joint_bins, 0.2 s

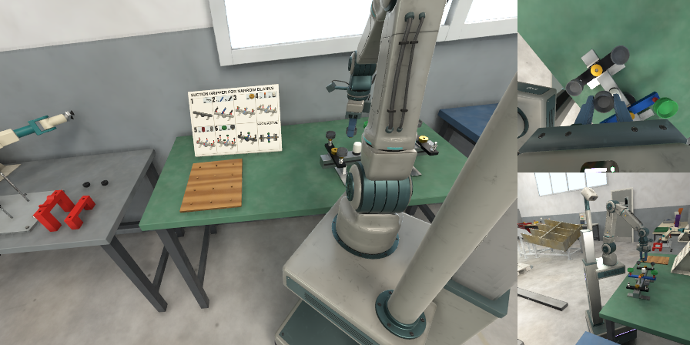R joints 54 5 -4 128 1 47 -76, 251 -300 1002, 1 0 -100, 30 -95 0, 34. Torso joints 511. Base. Camera -33 451 1451, 56 -54 -63, -74 -66 -9

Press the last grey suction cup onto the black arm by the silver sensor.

145 131 115 120 130 133 96 0 128 128 128 128
